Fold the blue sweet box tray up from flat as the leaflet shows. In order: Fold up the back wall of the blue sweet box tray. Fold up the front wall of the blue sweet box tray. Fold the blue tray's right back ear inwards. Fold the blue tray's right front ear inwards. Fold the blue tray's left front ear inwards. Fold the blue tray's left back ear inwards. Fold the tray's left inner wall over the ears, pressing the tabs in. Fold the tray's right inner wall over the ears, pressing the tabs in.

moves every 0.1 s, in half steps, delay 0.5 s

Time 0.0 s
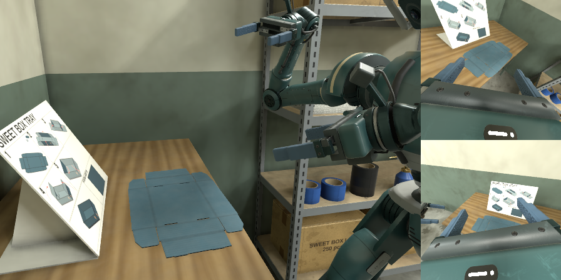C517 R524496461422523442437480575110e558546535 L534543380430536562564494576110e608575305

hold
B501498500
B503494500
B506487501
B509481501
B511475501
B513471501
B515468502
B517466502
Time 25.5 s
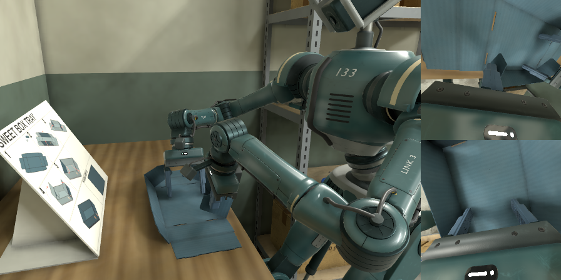C517 R481605452511592463403501474085e510563539 L499596423486593535474463589000e555568351

L433468429499500507500
L429466425499500507500
L427466425497500508500
L426470428497500508500
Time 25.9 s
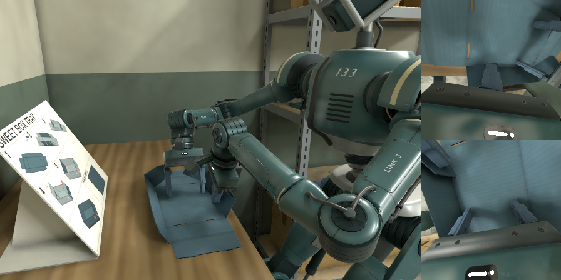C517 R481605452511592463403501474085e510563539 L500597432485593534474463589000e551570356

L421478432497500508500
L414494440497500508500
L412512452497500508500
L426542468497500508500
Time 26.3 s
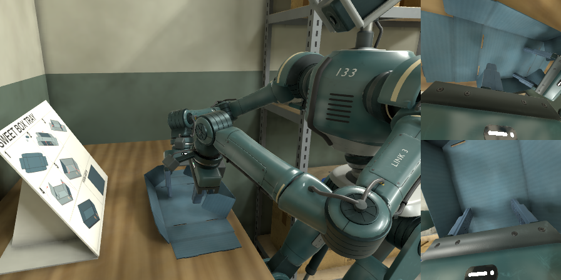C517 R481605452511592463403501474085e510563539 L489592420480592533476462589000e550564352

L446566483497500508500
L479576498497498508500
L515570509
L547544501502500495500
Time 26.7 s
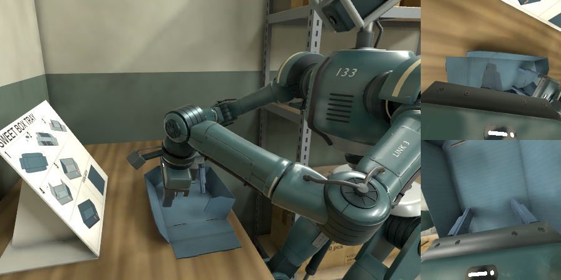C517 R481605452510592463403501474085e510563539 L471586403475591532478463590000e547557351

L565516488506500484500
L567502492504500485500
L558498507
L548484529500500500500
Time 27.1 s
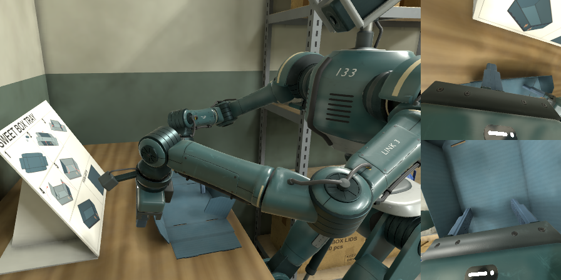C517 R481605452511592463403501474085e510563539 L460596399470590530480463591000e545559355

L539472548499500503500
L519468571498500505500
L495476581498500505500
L475492581498500505500
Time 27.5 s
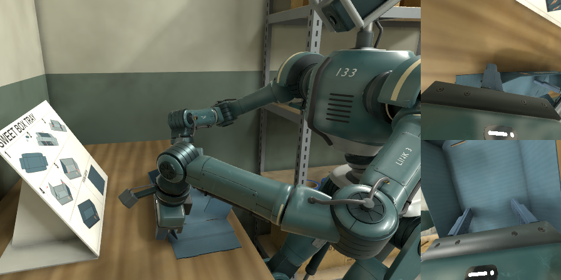C517 R481605452511592463403501474085e510563539 L472602398475591532478463590000e552563349

L461506570498500505500
L452518550498500505500
L456518533498502505500
L475492513496502500500
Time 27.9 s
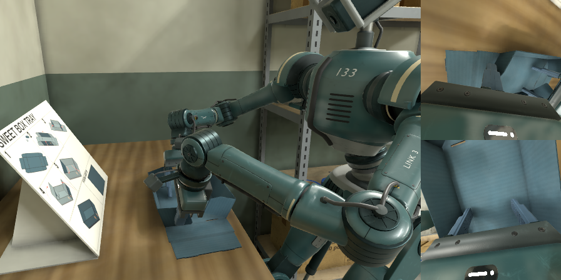C517 R481605452511592463403501474085e510563539 L480597407473591531478463590000e554564348

L500458500490502493500
L517430488489502490500
L529424476488502488500
L539446450490502487500e503474472
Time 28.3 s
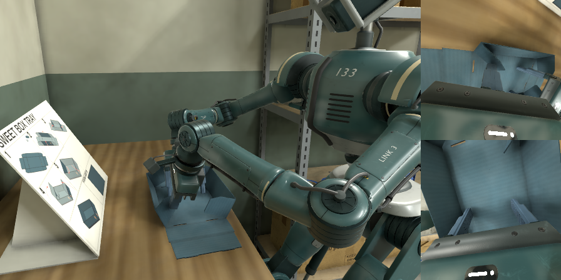C517 R481605452511592463403501474085e510563539 L473597422470591530480464591000e545564359

L548474430490502487500
L553496417490502487500
L554506414488502488500
L554510414487502486500
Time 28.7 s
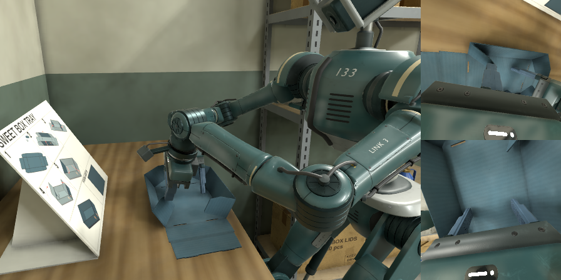C517 R481605452511592463403501474085e510563539 L472589423473593525480469593000e541558361

L552512415487502486500e543486445
L551520418489502485500e547480444
L548534421490502487500e549488449
L537560442490502487500
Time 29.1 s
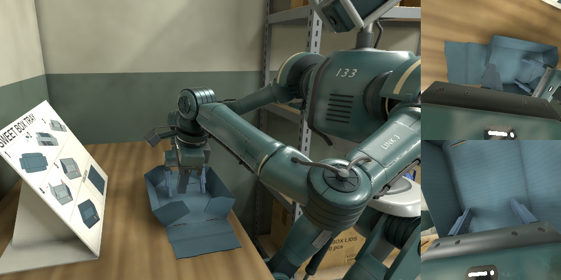C517 R481605452511592463403501474085e510563539 L482581410481597518479478595000e544555353

L524582465488502488500
L509584487487502486500
L503572497488502488500
L498556501491502489500
